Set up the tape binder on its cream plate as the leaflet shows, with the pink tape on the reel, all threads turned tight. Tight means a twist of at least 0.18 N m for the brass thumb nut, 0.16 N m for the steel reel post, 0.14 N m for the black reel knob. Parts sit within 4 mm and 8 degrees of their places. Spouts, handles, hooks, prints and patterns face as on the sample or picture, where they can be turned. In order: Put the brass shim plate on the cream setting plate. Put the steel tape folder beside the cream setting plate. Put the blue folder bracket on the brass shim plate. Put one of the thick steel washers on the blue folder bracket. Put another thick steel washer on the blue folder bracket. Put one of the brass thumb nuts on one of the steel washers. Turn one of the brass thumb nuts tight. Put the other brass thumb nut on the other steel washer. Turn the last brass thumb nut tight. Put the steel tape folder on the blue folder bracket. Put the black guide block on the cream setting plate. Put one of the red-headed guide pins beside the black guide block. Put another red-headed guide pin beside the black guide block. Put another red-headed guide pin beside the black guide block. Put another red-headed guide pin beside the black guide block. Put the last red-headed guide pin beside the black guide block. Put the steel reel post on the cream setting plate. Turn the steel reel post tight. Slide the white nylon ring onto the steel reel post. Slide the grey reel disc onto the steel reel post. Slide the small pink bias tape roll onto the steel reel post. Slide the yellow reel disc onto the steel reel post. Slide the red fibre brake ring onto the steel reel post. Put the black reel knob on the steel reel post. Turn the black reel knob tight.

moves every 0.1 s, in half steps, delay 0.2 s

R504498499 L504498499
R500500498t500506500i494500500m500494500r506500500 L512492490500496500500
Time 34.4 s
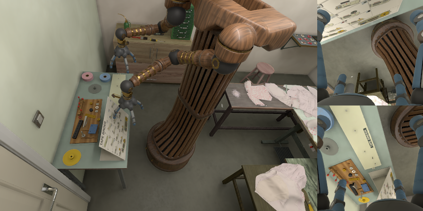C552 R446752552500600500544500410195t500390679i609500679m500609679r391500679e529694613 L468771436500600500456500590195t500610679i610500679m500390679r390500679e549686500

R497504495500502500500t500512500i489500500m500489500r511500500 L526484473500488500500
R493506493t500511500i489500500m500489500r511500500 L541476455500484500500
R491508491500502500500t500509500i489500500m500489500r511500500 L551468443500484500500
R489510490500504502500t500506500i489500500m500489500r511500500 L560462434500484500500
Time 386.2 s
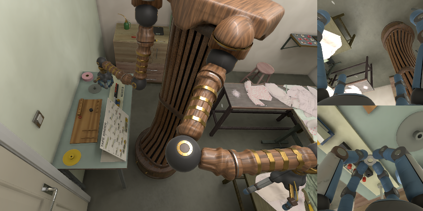C552 R407804534500600500477500597022t500480678i521500678m500521678r479500678e485721468 L631684296500600500409500459195t500610679i610500679m500390679r390500679e529625301

R537490598500464500500e503506559
R537490598502464501500e506506565
R536490600502466501500e512504572
R536494595500464500500
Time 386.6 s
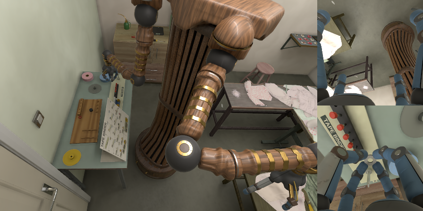C552 R414802553500600500455500589022t500480678i521500678m500521678r479500678e483722479 L631684296500600500409500459195t500610679i610500679m500390679r390500679e529625301

R531502582500464500500
R524510565500464500500
R517516544500466500500
R509518527500468500500
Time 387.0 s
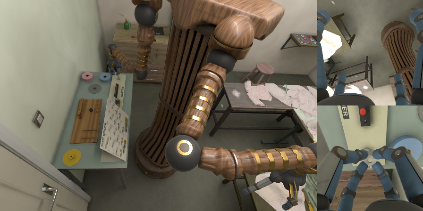C552 R422801576500600500429500571022t500480678i521500678m500521678r479500678e487722496 L631684296500600500409500459195t500610679i610500679m500390679r390500679e528625301

R504512511501480503500
R503504504
R500500500500500500500
hold
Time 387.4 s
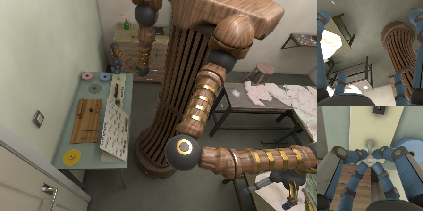C552 R425804583500600500415500553022t500480678i521500678m500521678r479500678e489722503 L631684296500600500409500459195t500610679i610500679m500390679r390500679e528625301

hold
hold
R503504504
R505508504
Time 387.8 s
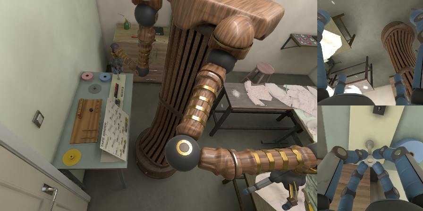C552 R424804582500600500415500553022t500480678i521500678m500521678r479500678e489722503 L631684296500600500409500459195t500610679i610500679m500390679r390500679e528625301

R503510504
R501510503
R502510501
R502512501
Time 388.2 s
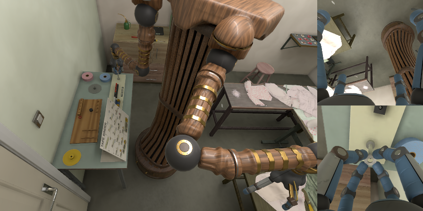C552 R425806583500600500415500553022t500480678i521500678m500521678r479500678e490722503 L631684296500600500409500459195t500610679i610500679m500390679r390500679e528625301

R500512500t500503498i494501497m499494497r506499497
R499510502
R501510503
R502512501
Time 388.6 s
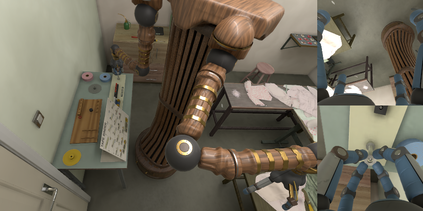C552 R425808583500600500415500553022t500480678i521500678m500521678r479500678e490722504 L631684296500600500409500459195t500610679i610500679m500390679r390500679e528625301

R502512501
R501510503
R501510503
R502510501
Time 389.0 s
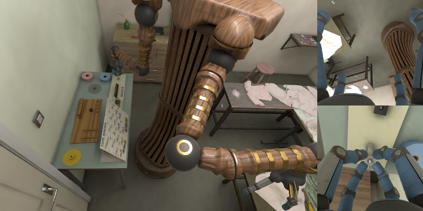C552 R425811583500600500415500553022t500479678i521500678m500521678r479499678e490721504 L631684296500600500409500459195t500610679i610500679m500390679r390500679e528625301

R501510503
R501510503
R501512503
R502512501
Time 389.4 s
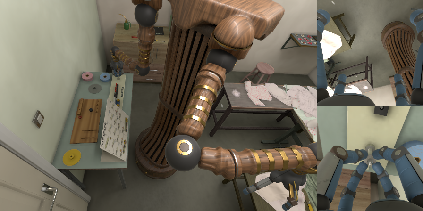C552 R425813583500600500415500553022t500479678i521500678m500521678r479499678e490721505 L631684296500600500409500459195t500610679i610500679m500390679r390500679e528625301

R502510501
R501510503
R501510503
R502512501
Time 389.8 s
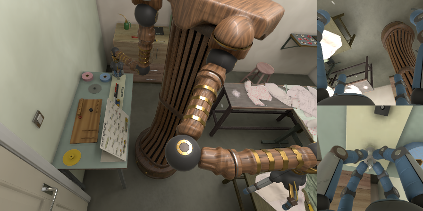C552 R425815583500600500415500553022t500479678i521500678m500521678r479499678e490721506 L631684296500600500409500459195t500610679i610500679m500390679r390500679e528625301

R502512501
R499510502
R499510502
R502512501
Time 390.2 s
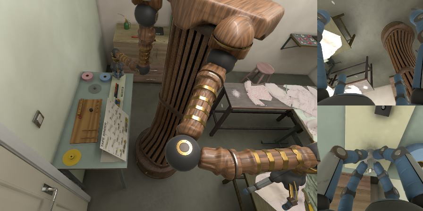C552 R425818583500600500415500553022t500479678i521500678m500521678r479499678e490721507 L631684296500600500409500459195t500610679i610500679m500390679r390500679e528625301

R502512501
R501510503t500504499i495499497m501494497r506500497
R501510503
R502510501
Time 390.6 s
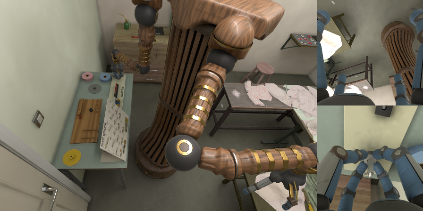C552 R425821583500600500415500553022t500479678i521500678m500521678r479499678e491721508 L631684296500600500409500459195t500610679i610500679m500390679r390500679e528625301

R502510501
R501510503
R501512503
R502512501i494501498m499495498
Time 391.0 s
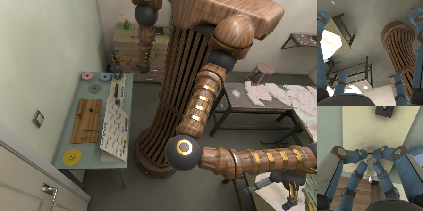C552 R425823583500600500415500553022t500479679i521499678m501521678r480500678e491721509 L631684296500600500409500459195t500610679i610500679m500390679r390500679e528625301

hold
hold
hold
hold
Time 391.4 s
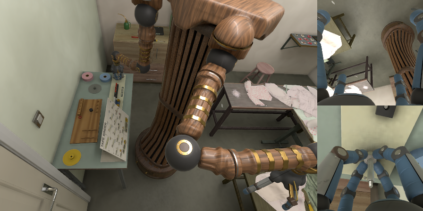C552 R425825583500600500415500553022t500479679i521499678m500521678r480500678e491720510 L631684296500600500409500459195t500610679i610500679m500390679r390500679e528625301

hold
hold
R502502501
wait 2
R502500501t500503499i496500498m499496498r504499498
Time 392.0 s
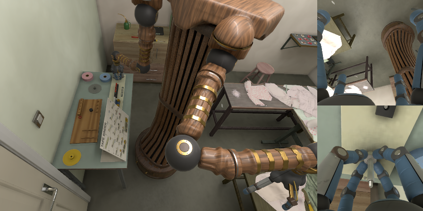C552 R425825583500600500415500553022t500479679i521500679m500521678r480500678e491720510 L631684296500600500409500459195t500610679i610500679m500390679r390500679e528625301

Rt500501499i498500499m500498499r501500499
R502498501t500499500i501500500m500501500r499500500
Rt500498500m500501500r499500500
R499498502t500498500i502500500m500502500r498500500
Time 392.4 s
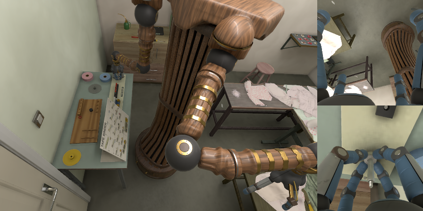C552 R425825583500600500415500553023t500479679i521500679m500521678r479500678e491720510 L631684296500600500409500459195t500610679i610500679m500390679r390500679e528625301

R499494502t500497500i503500500m500502500r498500500
R502474501t500497500i503500500m500503500r497500500e494504479
R502450501t500497500e492506470
R502424501r498500500
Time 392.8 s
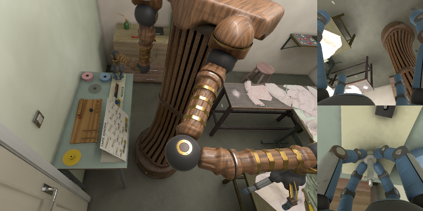C552 R425824583500600500415500553026t500477679i523500679m500523679r477500678e491721510 L631684296500600500409500459195t500610679i610500679m500390679r390500679e528625301

R498408499t500498500i502500500m500503500r497500500
R481410489500498500500t500498500i502500500m500502500
R460422476500494500500
R435454460499490497500
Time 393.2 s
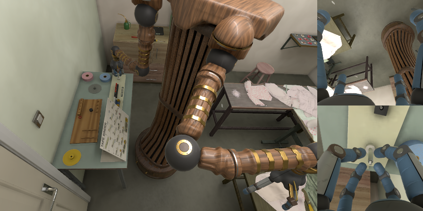C552 R425811583499600500415499553032t500474679i525500679m500526679r475500678e489722503 L631684296500600500409500459195t500610679i610500679m500390679r390500679e528625301

R417486446499490497500i501500500
R408504442500488500500e489494532
R406512441499488502500e485492540
R406516441499488502500e480488550
